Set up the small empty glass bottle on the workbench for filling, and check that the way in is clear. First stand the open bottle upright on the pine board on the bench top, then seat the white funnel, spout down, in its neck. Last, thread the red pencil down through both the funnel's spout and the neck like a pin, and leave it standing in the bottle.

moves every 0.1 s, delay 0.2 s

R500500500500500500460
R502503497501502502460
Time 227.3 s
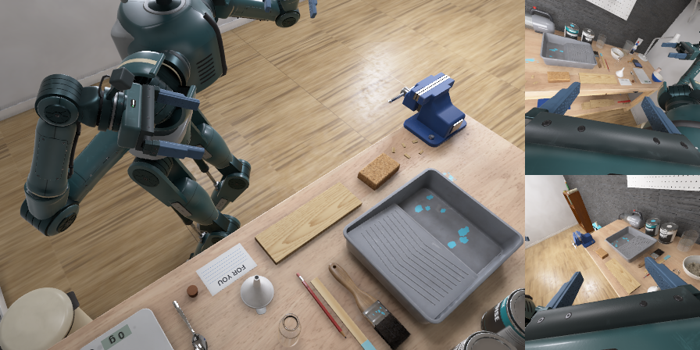C552 R473621369590541516517500402110e392665355 L518627476509540409405477480110e518672559

R506507492501504504460
R513515483503509509462
R520524473504514514500
R525530466505518517500
R526533463505520518500
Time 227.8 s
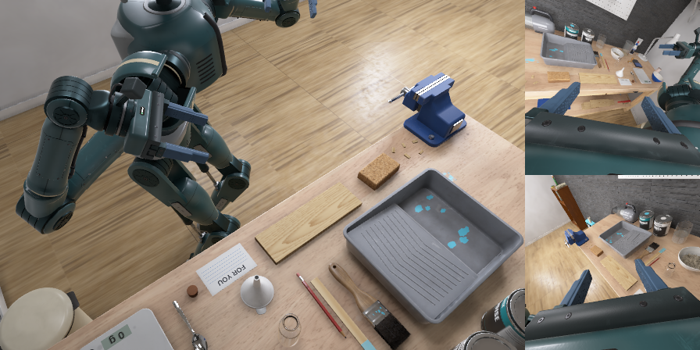C552 R478627363585552507505506400069e391661354 L518627476509540409405477480110e518672559

R526536463504520517500e509474488
R525537463502520516500e512476487
R524538463500519513500e514480488
R523539463498518510500e514482490
R522540464496518507500e514488491
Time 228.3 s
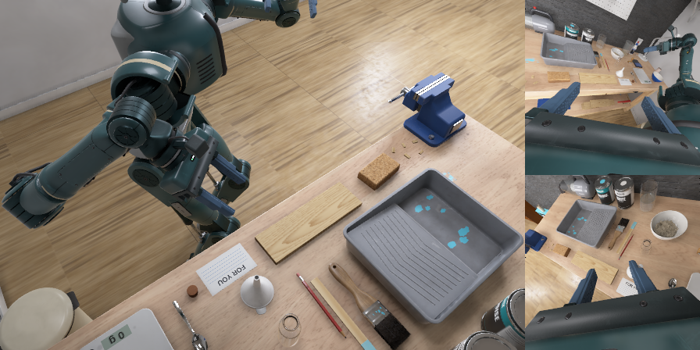C552 R491645344565574485469508405058e395648349 L518627475509540409405477480110e518672559

R522541465494517504500
R521542467493515499500
R519543468491514495500
R517543469490514490500
R515542472489512487500e501502499 Le500500499
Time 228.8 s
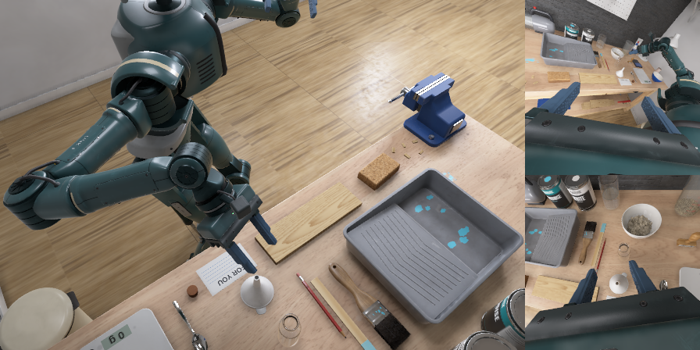C552 R503667326554574460442498418058e400642345 L518627476509540409405477480110e518672559

R511534479491509487500
R508522487494505490500
R504512493496503494500
R502505497
hold
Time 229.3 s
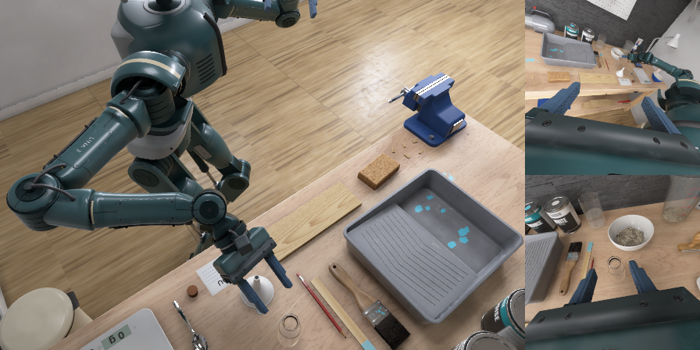C552 R508681316559559444431500427058e401643345 L518627475509540409405477480110e518672559

hold
hold
R502503498
R505507495
R509514491
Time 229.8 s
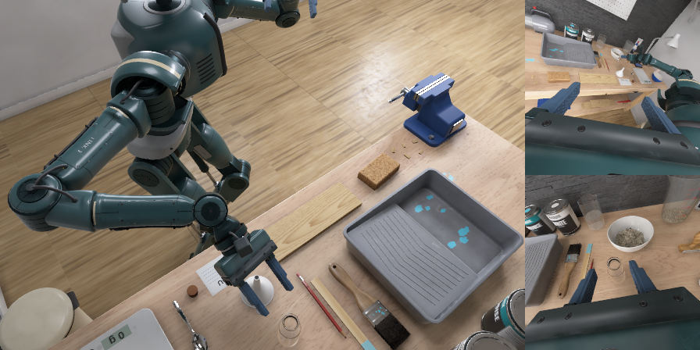C552 R508682316559557443431500428058e402643344 L518627476509540409405477480110e518672559

R513520488
R515523486
R514522486
R510516490
R507510494
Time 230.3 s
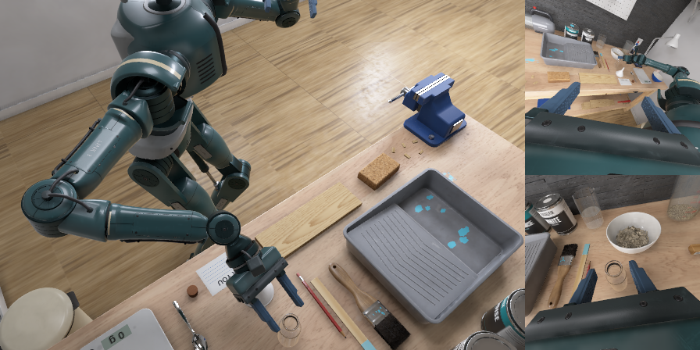C552 R515692309559557443431500428058e410643341 L518627475509540409405477480110e518672559

R504504497
hold
hold
hold
R499500500500500500460
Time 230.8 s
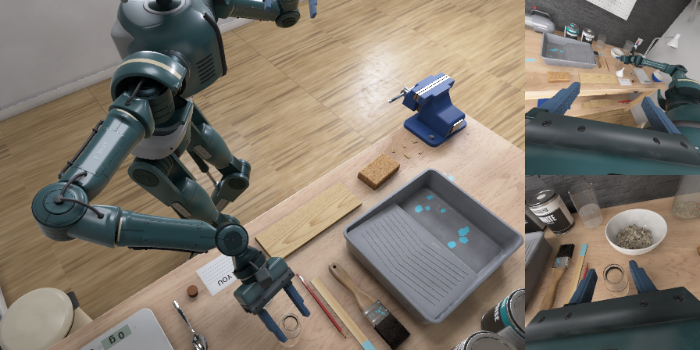C552 R517695307559557443431500428058e413643340 L518627476509540409405477480110e518672559

R500500500500500500460
R500500500500500500460
R500500500500500500460
R500500500500500500466
hold
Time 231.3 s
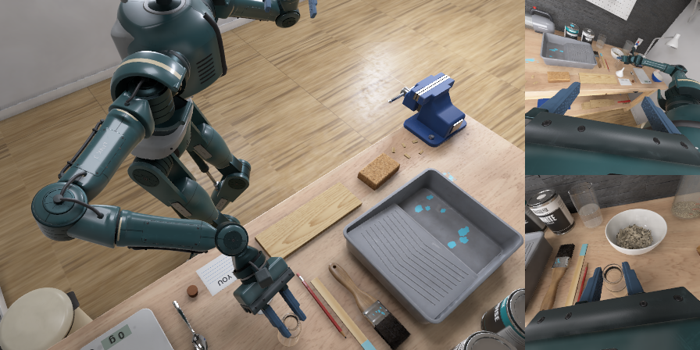C552 R517695307559557443431500428032e413643340 L518627476509540409405477480110e518672559

R500496500
R500490500
R500479501
R501467502500499500500
R505465509500495500500
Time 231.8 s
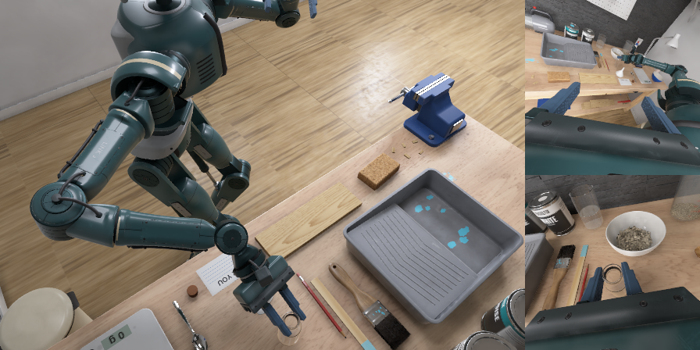C552 R517691307559557443431500428032e412643340 L518627475509540409405477480110e518672559

R510473519500489500500
R514484530500484500500e495502502
R517493538500480500500e498501500
R520498543500477500500e501499499
R520501545501476500500e504499498
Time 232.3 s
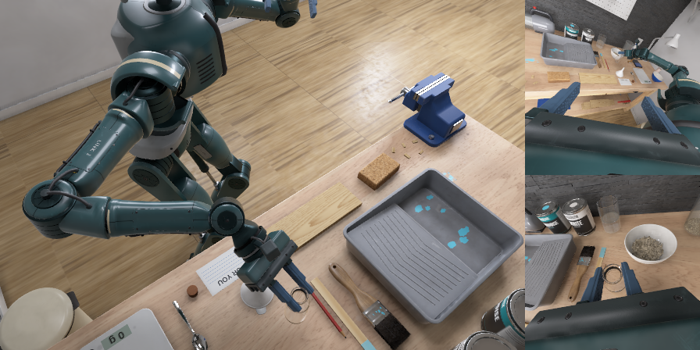C552 R522679319570557457448500415032e409643341 L518627475509540409405477480110e518672559

R520500545501475500500
R519500545501475500500
R518500546500476500500
R517501546500476500500
R517501545500476500500
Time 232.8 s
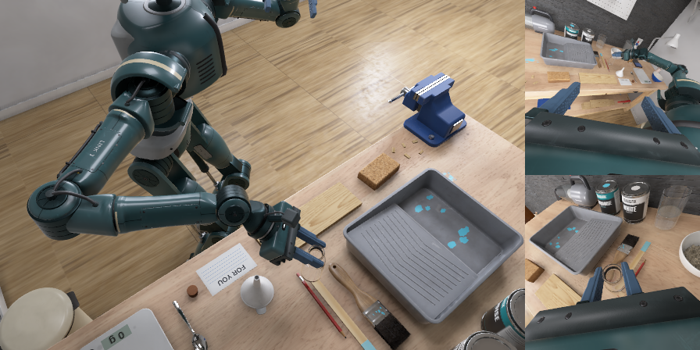C552 R531679341581558488485500401032e412642340 L518627475509540409405477480110e518672559

R517500545501476500500
R517499545500476500500
R516500546500476500500
R515500545500476500500
R514500545500476500500
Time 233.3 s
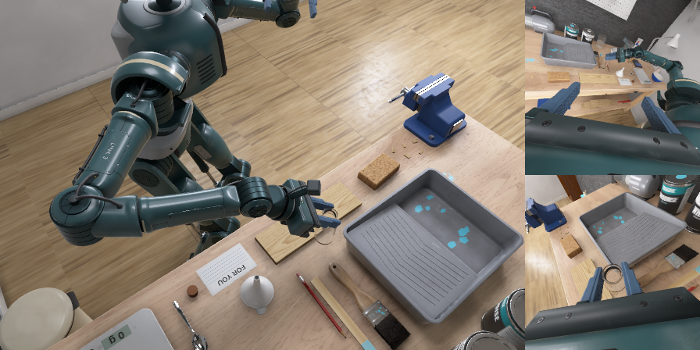C552 R541679367577558526532500405032e426642336 L518627475509540409405477480110e518672559

R514501544500476500500
R514502543501477500500
R513507538501481500500e535500501 Le500500499
R510516531500488499500
R508520522499494499500
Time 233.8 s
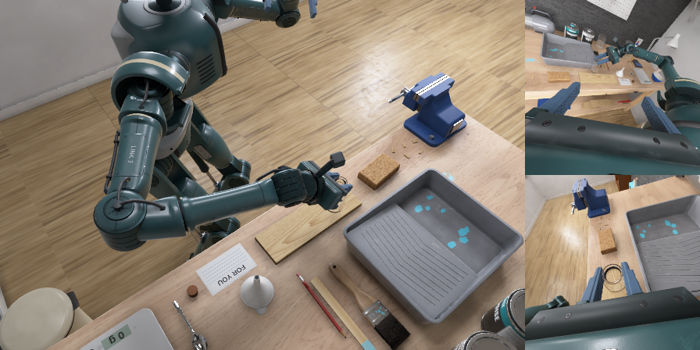C552 R548680389560558555567501426032e444643336 L518627475509541409405477480110e518672559

R504519514
R502511507
R501505503
R500501500
hold
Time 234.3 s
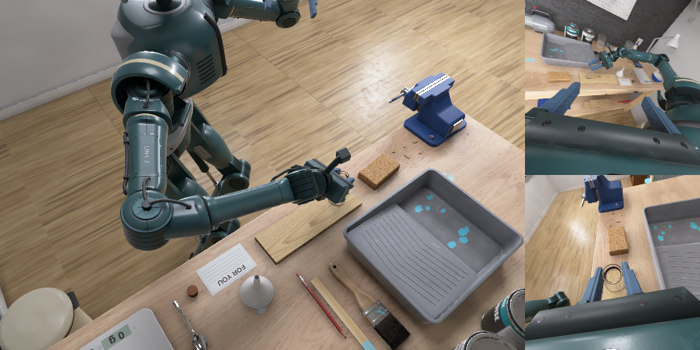C552 R551687396558558558571500430032e451645336 L518627476509540409405477480110e518672559

hold
hold
R500500500
R500502500501500500500
R500503499
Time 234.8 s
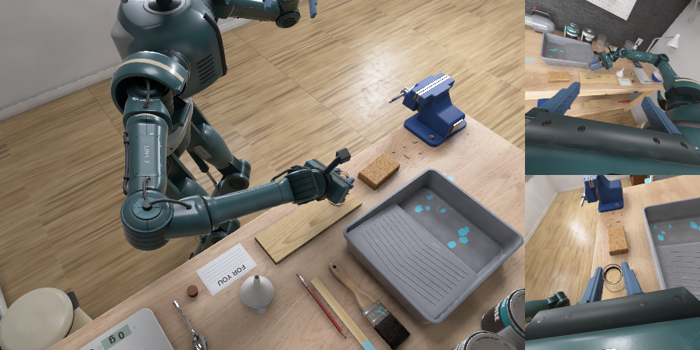C552 R551688396558558558571500429032e451645336 L518627476509540409405477480110e518672559

R500504499501500499500
R500504500
R499504500
R499503500
R500503500
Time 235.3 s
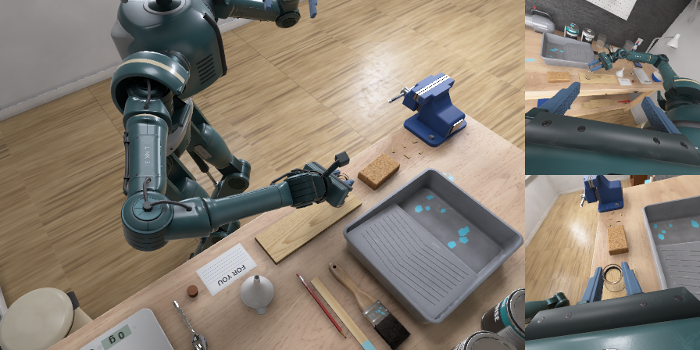C552 R551690396558556559571500429032e451645336 L518627475509540409405477480110e518672559

R500503500
R500503500
R500504500
R500500500
hold
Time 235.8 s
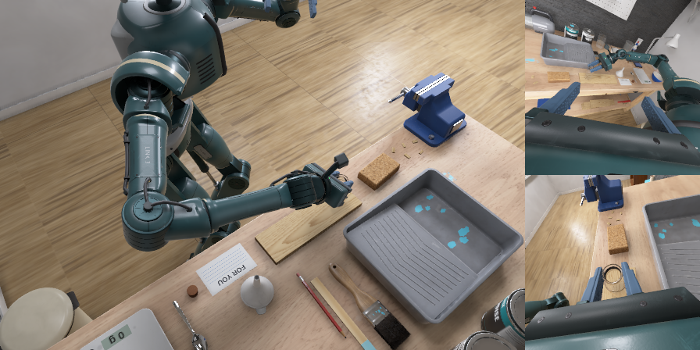C552 R551690396558556559571500429032e451646336 L518627476509540409405477480110e518672559

hold
hold
hold
hold
R500500500500500500526
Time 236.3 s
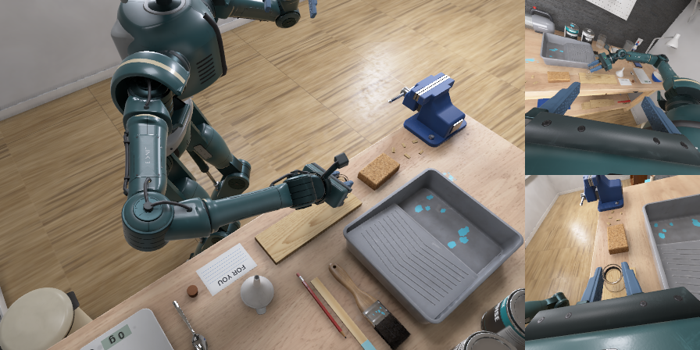C552 R551690396558556559571500429032e451646336 L518627476509540409405477480110e518672559

hold
hold
hold
hold
hold
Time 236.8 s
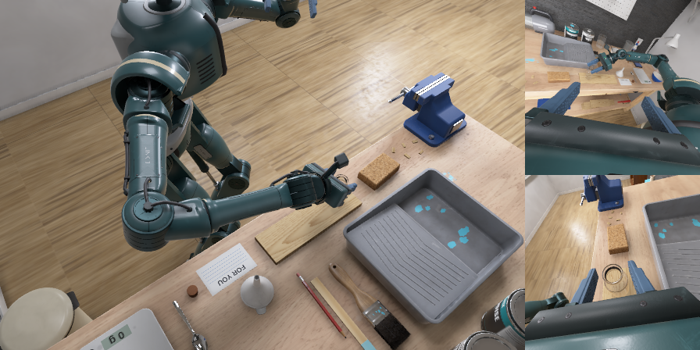C552 R551690396558556559571500429058e451646336 L518627476509540409405477480110e518672559

hold
hold
R495496494
R488491487
R477486477500502500500
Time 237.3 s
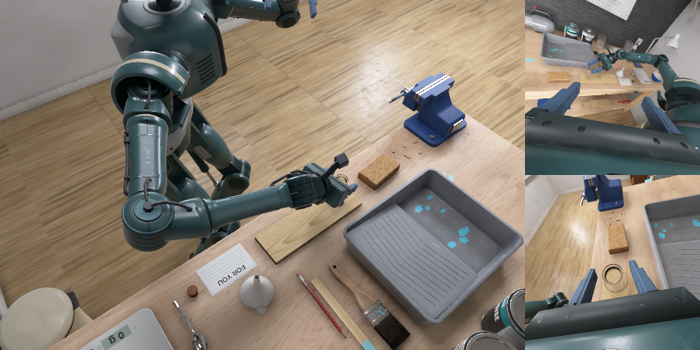C552 R550690395558556559571500429058e450645336 L518627476509540409405477480110e518672559

R470483471500504499500
R467488469501510495500
R467496470501516492488
R467503470501522490500
R469505472501523490500
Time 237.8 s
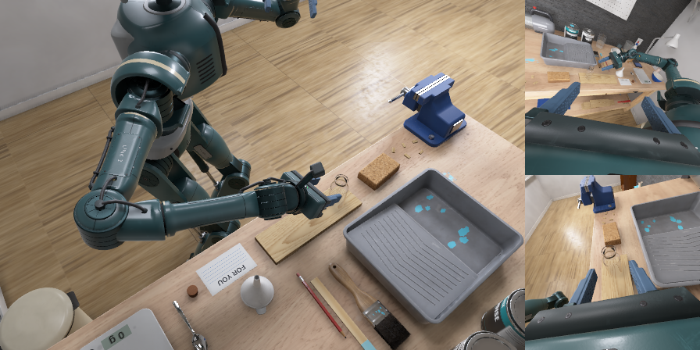C552 R535684381570552550560496420055e426642336 L518627476509540409405477480110e518672559

R474504478501520491500
R480503483501515493500
R483502486501512494500e488473509
R483503485501513494500e496467506
R477504481501517492500e496468507
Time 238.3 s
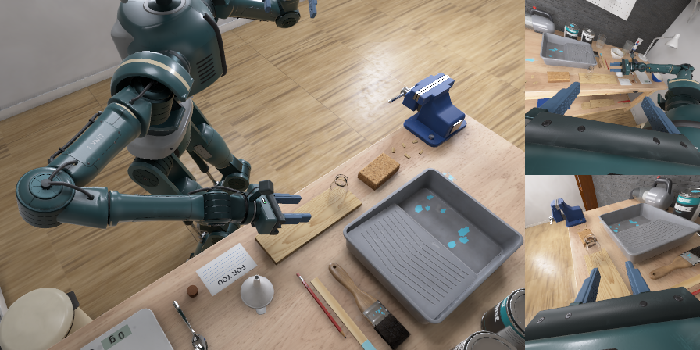C552 R523686370588540526531491405046e409635342 L518627476509540409405477480110e518672559

R470504474501522490500
R465504470500525489500
R464505469500525488500
R464505469501525488500
R464505470501525488500
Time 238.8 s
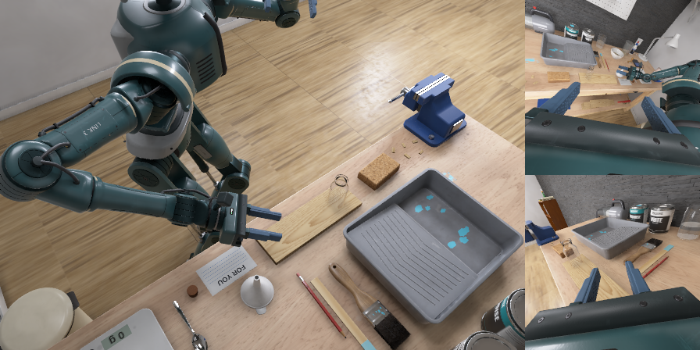C552 R507688356597522488489491401046e404622346 L518627476509540409405477480110e518672559

R464505472501524489500
R466504474501523490500
R474503480501518492500
R484503487500511494500
R493502493500505497500e500507499
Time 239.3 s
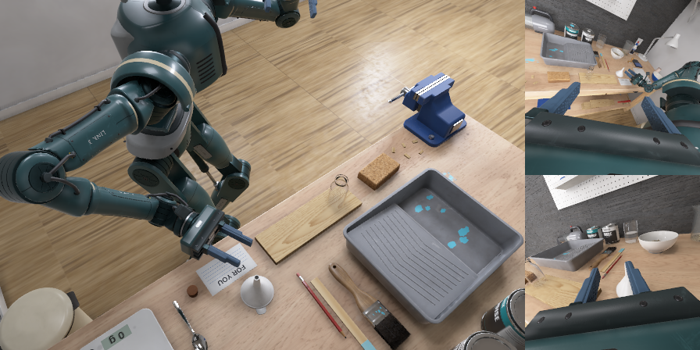C552 R490690343587507452452498412046e405625345 L518627476509540409405477480110e518672559

R499500498500502499500
hold
R501500500
hold
R503503498
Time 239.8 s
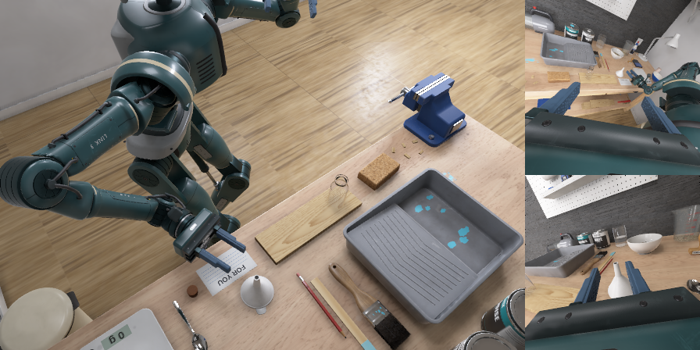C552 R487691340584504446446500416046e405628344 L518627476509540409405477480110e518672559

R506505496
R511510492
R515514488
R518517486
R519517485
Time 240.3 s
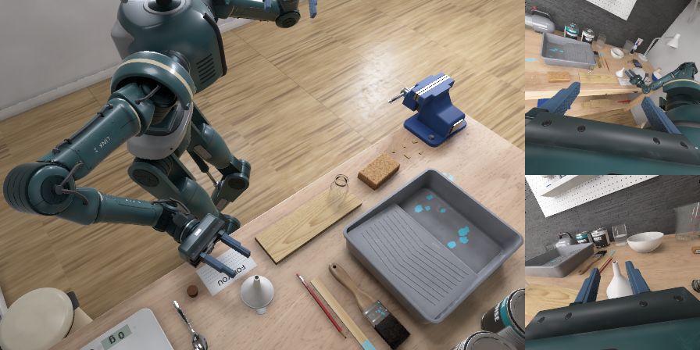C552 R490694338584504446446500416046e408630343 L518627476509540409405477480110e518672559

R518513487
R515508489
R510505493
R506503496
R503501498
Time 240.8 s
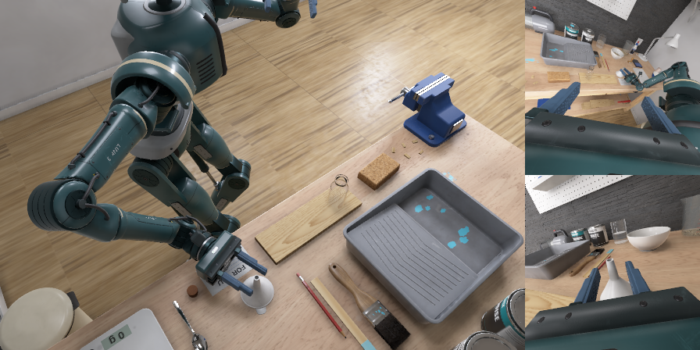C552 R500700331584504446446500416046e416637339 L518627475509540409405477480110e518672559

hold
R500500500
hold
R500500500500500500460
R500500500500500500460
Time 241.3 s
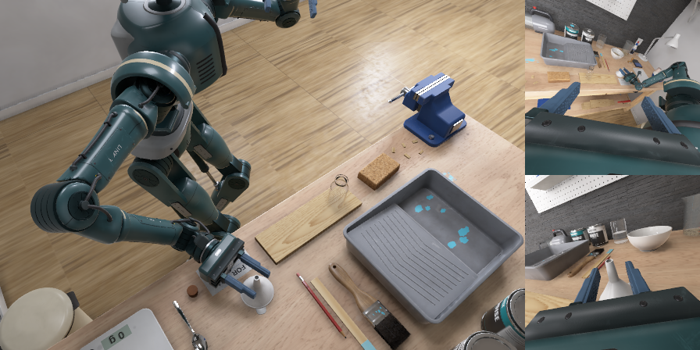C552 R500701330584504446446500416046e417638338 L518627476509540409405477480110e518672559

R500500500500500500460
hold
hold
hold
R500498500
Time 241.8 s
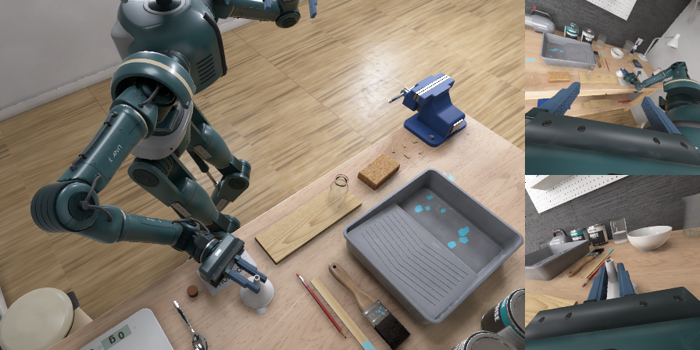C552 R500701330584504446446500416017e417638338 L518627476509540409405477480110e518672559

R500488500
R501476501503500498500
R504468505513498493500
R508465510523495487500e471484514
R511465513531494482500e471489515
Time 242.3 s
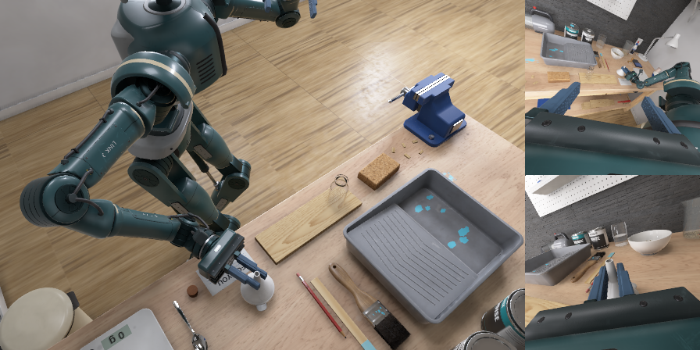C552 R501692331585505447447509416017e410633341 L518627475509540409405477480110e518672559

R513467515535493480500e474495514
R515472517538493480500
R518477519539493482500
R521484522540494484500
R523489525540494486500
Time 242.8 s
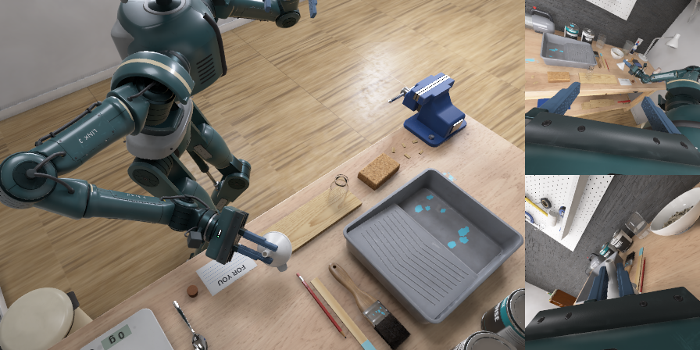C552 R508677340592504461470572438017e399631347 L518627476509540409405477480110e518672559

R525493527541493487500
R526494528541492487500
R526494529541493487500
R525494530541493488500
R525495533541493489500
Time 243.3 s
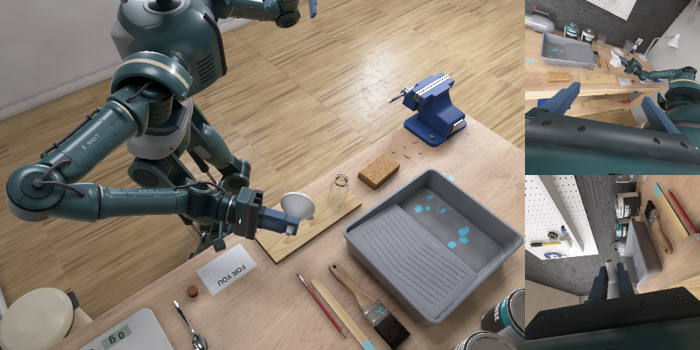C552 R520672352597504475494600496017e402636344 L518627475509540409405477480110e518672559

R526497535542493490500
R527501537542492492500
R529504539542492495500
R531507541542492497500
R532508542542491498500
